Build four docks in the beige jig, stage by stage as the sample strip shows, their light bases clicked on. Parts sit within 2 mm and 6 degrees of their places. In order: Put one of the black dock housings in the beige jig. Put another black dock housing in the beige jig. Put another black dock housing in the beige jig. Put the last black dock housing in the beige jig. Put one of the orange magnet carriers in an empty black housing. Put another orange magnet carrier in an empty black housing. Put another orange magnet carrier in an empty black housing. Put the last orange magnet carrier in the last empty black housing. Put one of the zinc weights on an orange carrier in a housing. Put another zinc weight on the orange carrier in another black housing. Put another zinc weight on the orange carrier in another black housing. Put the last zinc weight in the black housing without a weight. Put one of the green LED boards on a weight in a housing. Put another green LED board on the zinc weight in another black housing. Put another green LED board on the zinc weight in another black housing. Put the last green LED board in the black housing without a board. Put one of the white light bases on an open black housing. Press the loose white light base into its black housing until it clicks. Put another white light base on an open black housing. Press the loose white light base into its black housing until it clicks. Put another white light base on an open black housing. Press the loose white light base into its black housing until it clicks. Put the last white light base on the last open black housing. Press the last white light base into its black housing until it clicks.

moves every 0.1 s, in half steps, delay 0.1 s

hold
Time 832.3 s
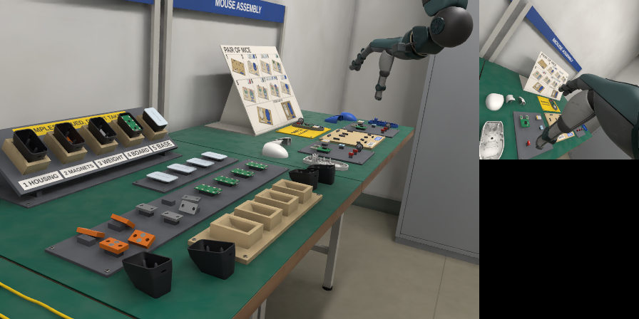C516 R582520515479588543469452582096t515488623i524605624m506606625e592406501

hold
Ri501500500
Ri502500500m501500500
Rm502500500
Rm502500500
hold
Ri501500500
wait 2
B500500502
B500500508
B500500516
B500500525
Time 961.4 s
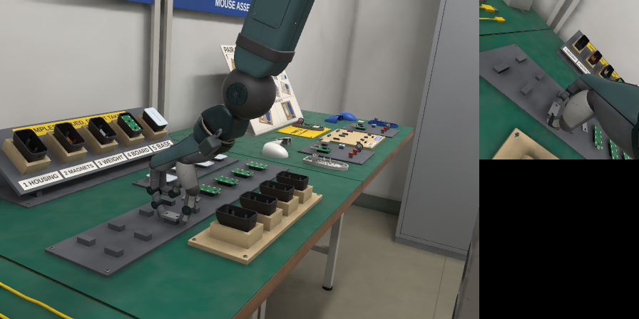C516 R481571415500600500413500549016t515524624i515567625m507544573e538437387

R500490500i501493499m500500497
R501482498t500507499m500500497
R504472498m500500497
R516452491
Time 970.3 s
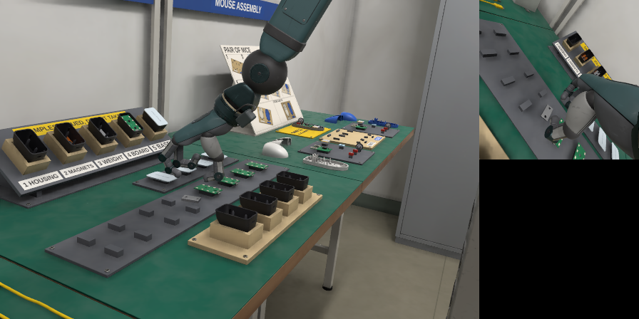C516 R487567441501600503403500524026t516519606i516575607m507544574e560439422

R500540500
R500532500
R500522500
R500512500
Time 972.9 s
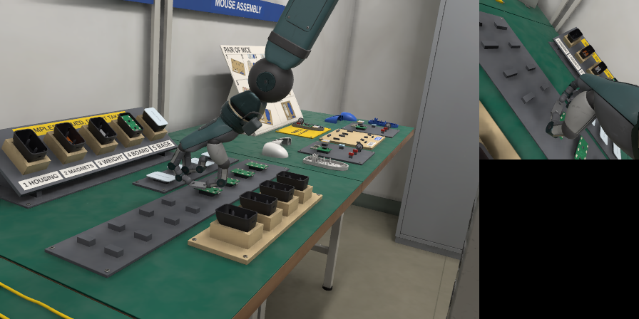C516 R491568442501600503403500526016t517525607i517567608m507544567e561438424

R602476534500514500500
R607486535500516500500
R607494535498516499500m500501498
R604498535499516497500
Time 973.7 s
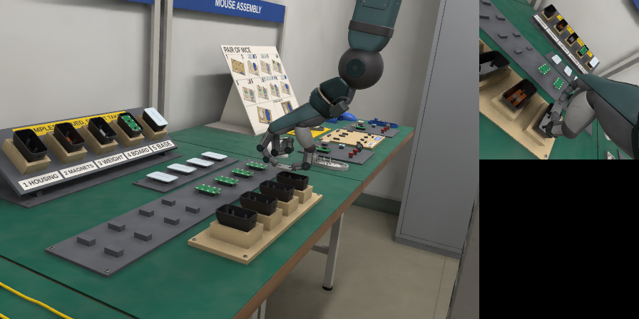C516 R532561454501600503411500546016t518525607i518567608m507545563e575423434

R519500510
hold
hold
hold
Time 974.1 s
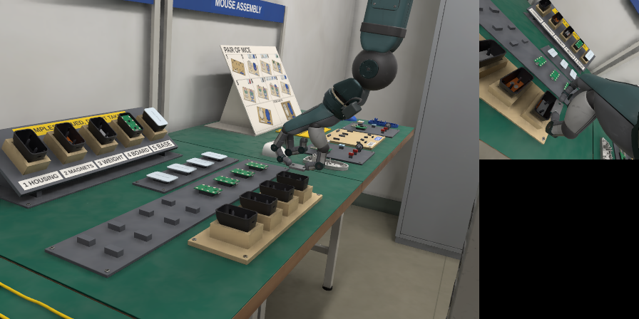C516 R537561457501600503413500549016t518525607i518567608m507545563e577422436

R495500489500498500500
R487500477500494500500
R475500455496494502500
R466500439492496504500
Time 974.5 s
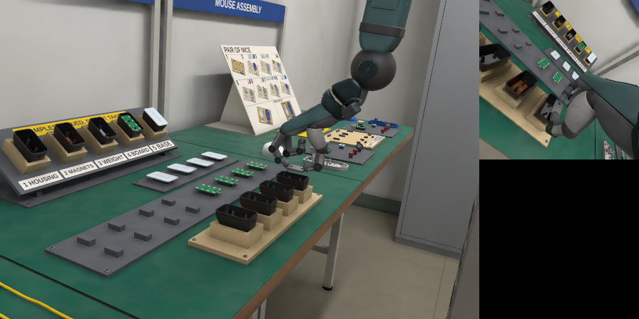C516 R535562453501600503412500547016t518525607i518567608m507545563e576422435

R462500431488500507500
R463500432486502507500
R472500448487504506500
R483500465489506505500
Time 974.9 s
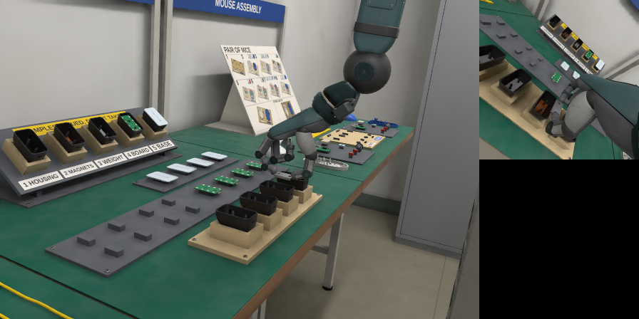C516 R528562440497600494412500547016t518525607i518567608m507545563e572423427

R491500482
hold
hold
hold
R501508498
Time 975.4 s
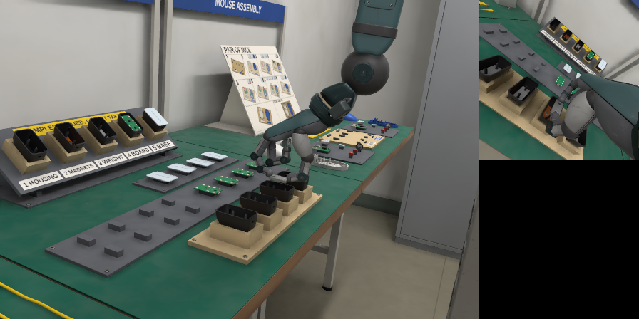C516 R526562436495599491413500549016t518525607i518567608m507545563e570423425

R501516498
R500516500
R500510500
R500506500
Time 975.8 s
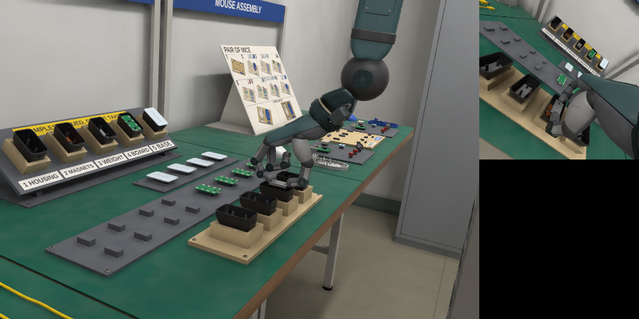C516 R526564436495599491413500549016t518525607i518567608m507545563e569425425

hold
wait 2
Rt500506498i501493497
Rt500502499i500498499
Rt500499500i500501500
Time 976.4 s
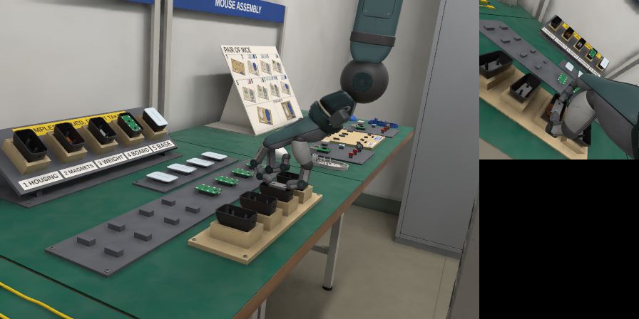C516 R526565436495599491413500549016t518525607i518567608m507545563e568426425

Rt500496500i500503500
Rt499494500i499506500
Rt499493500i499507500m500499505
Ri499504500m500499506
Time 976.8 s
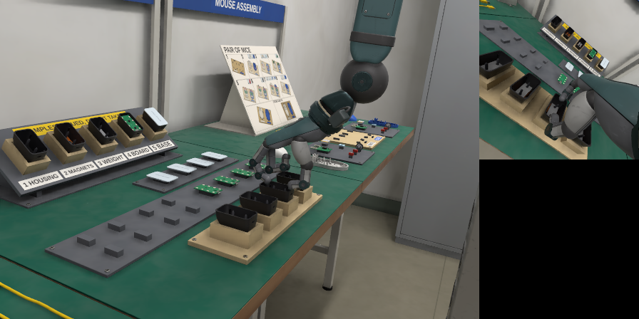C516 R526565436495599491413500549022t517521607i517571608m507545563e568426425

Rt499497500m500500506
R500498500t498493502i499506502m500500506
R498490503t498492503m500500505
R494480508t498492504i499505502m500499504
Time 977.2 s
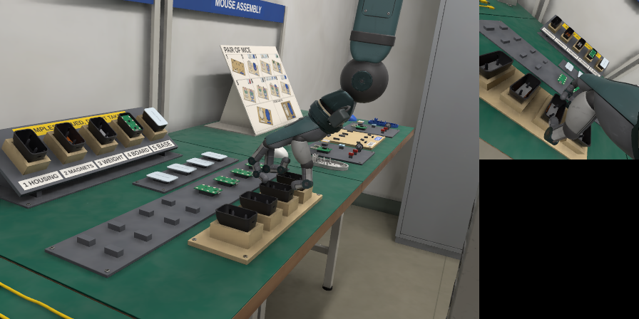C516 R526564436495599491413500549031t516514608i516577609m507544571e569426425

R482472527500502500500t499499501
R471470548503506499500t500503500
R456482569504506501500t501504499
R445496583507504500500
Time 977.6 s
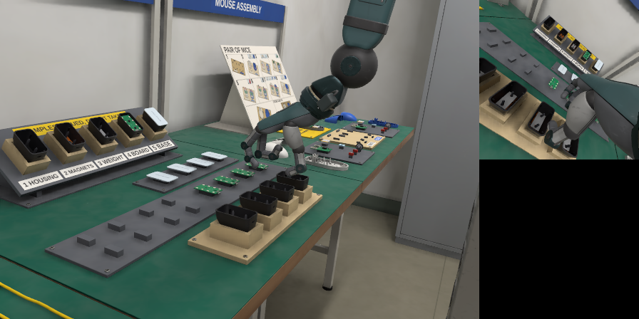C516 R521559443495600492414500551034t515512610i516580610m507543574e572422426

R444512588508502498500
R447522587508500498500
R453528574510498499500
R463532559510496499500
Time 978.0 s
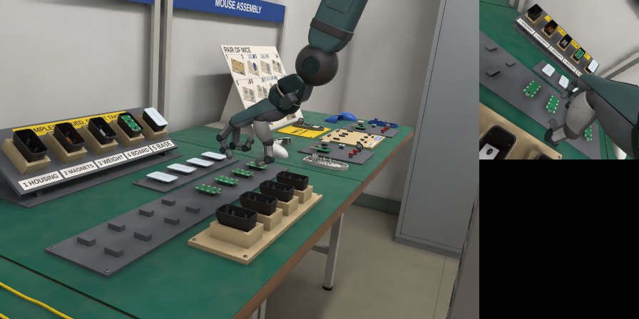C516 R509562462496600497414498552033t515513609i516580610m507543574e570429433

R477530538507496500500
R491524521504498501500
R498514506
R499504502502498501500
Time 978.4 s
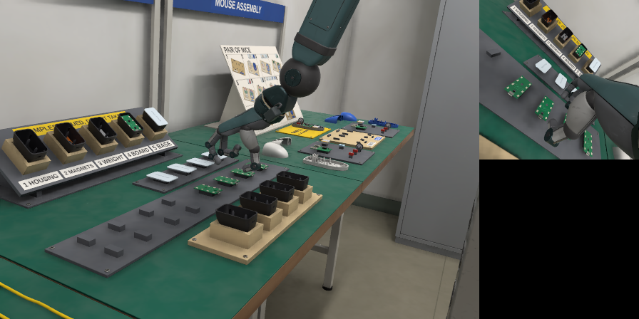C516 R505568469497600502413496550033t515513609i516580610m507543574e567437438

hold
hold
B499500500
B491500500
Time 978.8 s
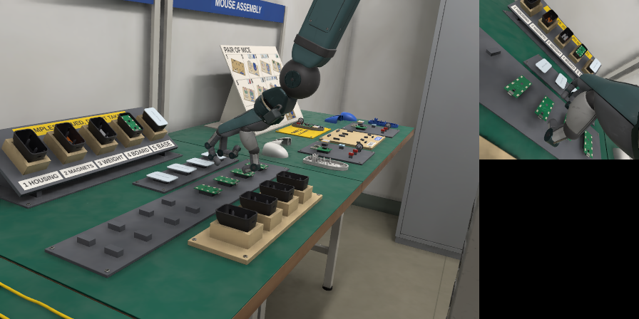C516 R505568469496600502413496549033t515513609i516580610m507543574e567438438

B477500500
B467500500
B468500500
B480500500
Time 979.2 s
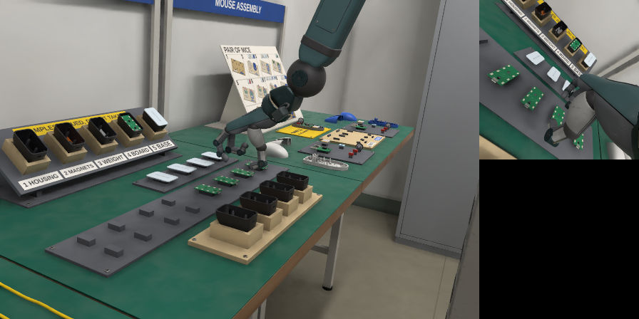C516 R510568478496600502413496549033t515513609i516580610m507543574e571438445

hold
hold
hold
hold
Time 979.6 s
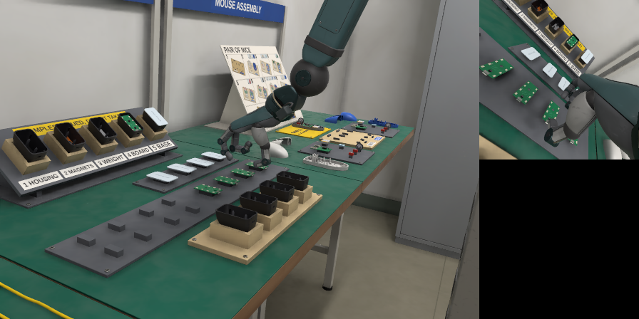C516 R511568480496600502413496549033t515513609i516580610m507543574e574438449

hold
hold
hold
R502500501
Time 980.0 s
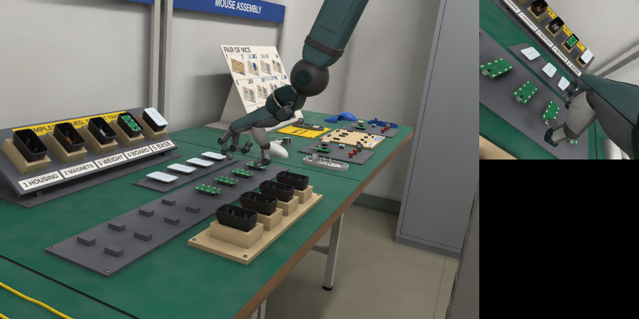C516 R511568480496600502413496549033t515513609i516580610m507543574e574438449

hold
hold
R500504500
R500514500500500500500
R500522500
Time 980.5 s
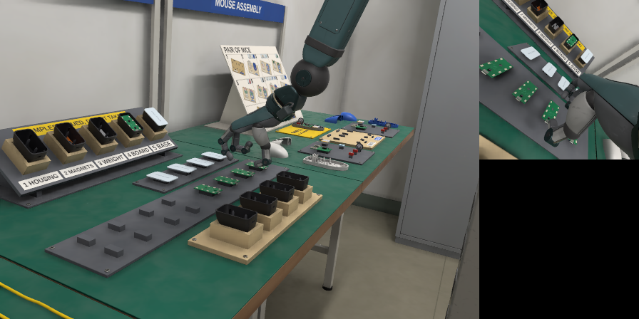C516 R511568480496600502413496549033t515513609i516580610m507543574e573438450

R499524502
R500522500
R500514500
R500508500
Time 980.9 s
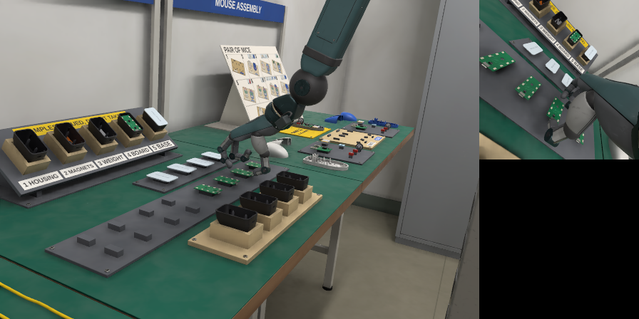C516 R511573481496600502413496549033t515513609i516580610m507543574e572442450

hold
hold
Rt500501499i500499498
Rt501504497i501495497
Rt501505497
